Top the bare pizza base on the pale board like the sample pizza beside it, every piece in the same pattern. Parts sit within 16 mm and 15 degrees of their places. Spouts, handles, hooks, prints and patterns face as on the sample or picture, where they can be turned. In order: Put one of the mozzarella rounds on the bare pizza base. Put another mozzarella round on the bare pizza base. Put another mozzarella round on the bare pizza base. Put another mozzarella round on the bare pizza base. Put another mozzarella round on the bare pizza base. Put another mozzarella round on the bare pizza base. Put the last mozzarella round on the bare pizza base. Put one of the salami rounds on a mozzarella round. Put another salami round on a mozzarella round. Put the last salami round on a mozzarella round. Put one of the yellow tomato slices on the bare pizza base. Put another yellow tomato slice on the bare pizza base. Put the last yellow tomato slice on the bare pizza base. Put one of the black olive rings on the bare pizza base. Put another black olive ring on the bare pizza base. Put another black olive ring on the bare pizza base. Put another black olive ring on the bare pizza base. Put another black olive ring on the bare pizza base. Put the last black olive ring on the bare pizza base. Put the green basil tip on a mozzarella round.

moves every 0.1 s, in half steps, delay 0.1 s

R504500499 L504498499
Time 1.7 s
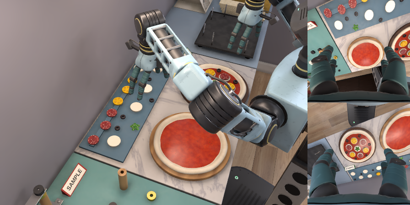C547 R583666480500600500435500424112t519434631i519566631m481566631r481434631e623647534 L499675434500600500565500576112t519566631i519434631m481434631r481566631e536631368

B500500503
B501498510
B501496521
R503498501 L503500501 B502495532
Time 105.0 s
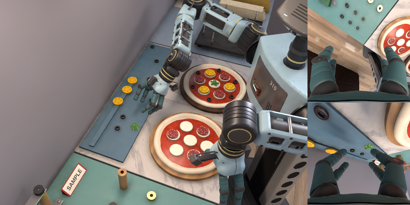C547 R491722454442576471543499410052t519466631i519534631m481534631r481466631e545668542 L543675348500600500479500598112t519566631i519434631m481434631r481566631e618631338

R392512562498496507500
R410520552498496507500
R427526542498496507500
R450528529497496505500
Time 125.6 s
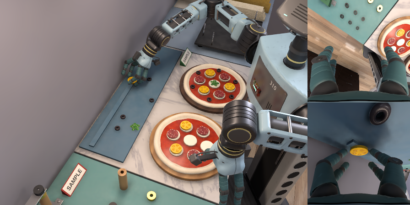C547 R478731500443577470547500412050t519467631i519533631m481532631r481467631e569679563 L543675348500600500479500598112t519566631i519434631m481434631r481566631e618631338

hold
Rt500512500i500489500m500489500r500511500
R502500499t500504499i500495499m500495499r500505499
Rt500504500i500496500m500496500r500504500
Rt500501500m500495500r500505500
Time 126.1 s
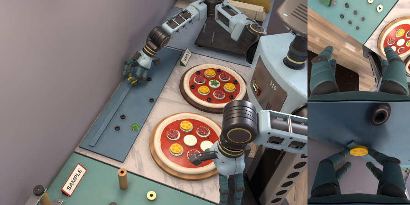C547 R478732500443577470547500412039t519473631i519528631m481527631r481473631e569679563 L543675348500600500479500598112t519566631i519434631m481434631r481566631e618631338

Rt500501500
R503498501r500505500
R503492501t500504499i500495499m500497499r500503499
R502484499t500505498i500492498m500496498r500504498
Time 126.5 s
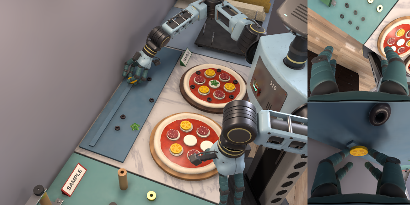C547 R478732500443577470547500412039t519473631i519528631m481522631r481478631e569679563 L543675348500600500479500598112t519566631i519434631m481434631r481566631e618631338

R502468499t500505499
R502458499t500505499i500492498m500496499r500504499
R502464499r500502500
R502478499
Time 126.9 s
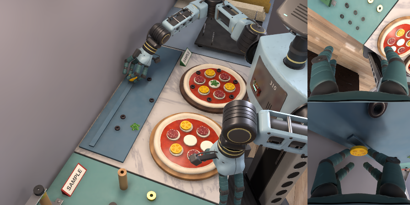C547 R478727500443577470547500412035t519475631i519526631m481519629r481481629e570679564 L543675348500600500479500598112t519566631i519434631m481434631r481566631e618631338

hold
hold
hold
R510488486
R519478469
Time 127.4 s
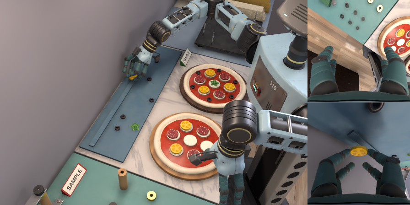C547 R478725500443577470547500412034t519475631i519526630m481517629r481482630e570678564 L543675348500600500479500598112t519566631i519434631m481434631r481566631e618631338

R533474439e484486490
R546480414e472480484
R558488393e462476479
R568494379500502500500
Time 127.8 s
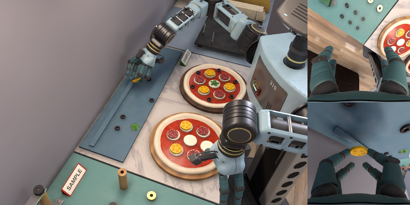C547 R483722490443577470547500412034t519475631i519526630m481517629r481482630e568677563 L543675348500600500479500598112t519566631i519434631m481434631r481566631e618631338

R575496373
R579498372
R583498373
R586500376e423466424
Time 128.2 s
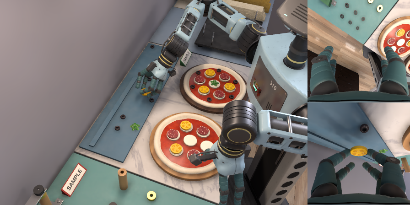C547 R495722470443577471546501411034t519475631i519526630m481517629r481482630e559673557 L543675348500600500479500598112t519566631i519434631m481434631r481566631e618631338

R591498378498500501500
R594498381
R600498386
R605500389
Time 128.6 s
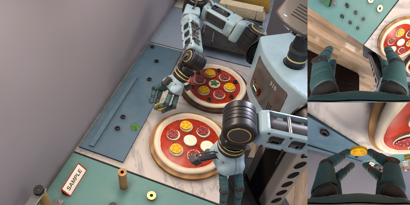C547 R509722450442576471546501411034t519475631i519526630m481517629r481482630e546667543 L543675348500600500479500598112t519566631i519434631m481434631r481566631e618631338

R609500394497502499500e441474363
R612500397e452474351
R615500400
R616498402
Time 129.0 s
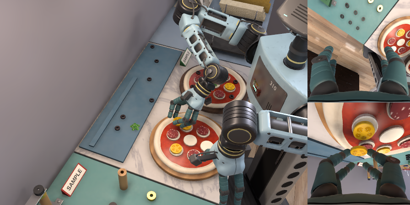C547 R526722432442576471544500410034t519475631i519526630m481517629r481482630e535663522 L543675348500600500479500598112t519566631i519434631m481434631r481566631e618631338

R610500412500500500500
R599500422
R582504440
R562510457
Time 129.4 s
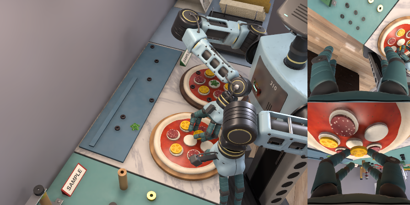C547 R543722417442576472544501410034t519475631i519526630m481517629r481482630e533661496 L543675347500600500479500598112t519566631i519434631m481434631r481566631e618631338

R540520473
R522528484
R511530494
R506524500
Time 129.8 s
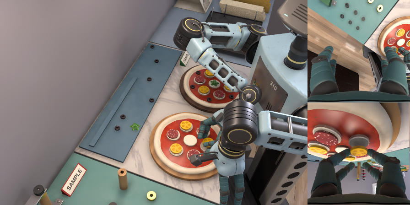C547 R550725412442576472544500410034t519475631i519526630m481517629r481482630e534663485 L543675348500600500479500598112t519566631i519434631m481434631r481566631e618631338

hold
R501506502
hold
R501500502
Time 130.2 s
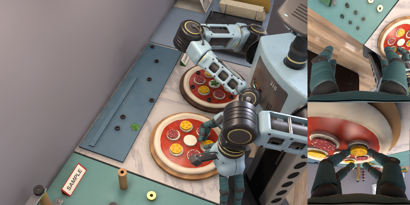C547 R550728412442576471544500410034t519475631i519526630m481517629r481482630e534665483 L543675348500600500479500598112t519566631i519434631m481434631r481566631e618631338

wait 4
R499500504e501492504
R500500506
hold
hold
